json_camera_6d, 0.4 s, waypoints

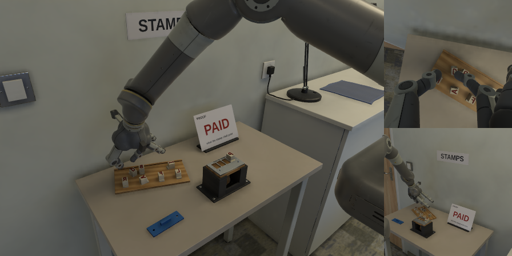R -214 107 888, -27 66 70, 72 -34 60, 27, tips 0 -26 176, 30 124 157, 0 24 178, -30 122 159. Base. Camera 599, 2 -88 -47
{"arm": {"position": [-0.214, 0.107, 0.888], "rotation": [-0.635, -0.666, 0.391, 0.725, -0.337, 0.601], "gripper": 0.027, "thumb": [0.000, -0.026, 0.176], "index": [0.030, 0.124, 0.157], "middle": [0.000, 0.024, 0.178], "ring": [-0.030, 0.122, 0.159]}, "base": [0.000, 0.000, 0.000]}

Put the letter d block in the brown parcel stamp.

{"arm": {"position": [-0.202, 0.100, 0.900], "rotation": [-0.624, -0.667, 0.407, 0.740, -0.337, 0.583], "gripper": 0.028, "thumb": [0.000, -0.027, 0.176], "index": [0.030, 0.124, 0.158], "middle": [0.000, 0.024, 0.179], "ring": [-0.030, 0.125, 0.156]}, "base": [0.003, 0.000, 0.008]}
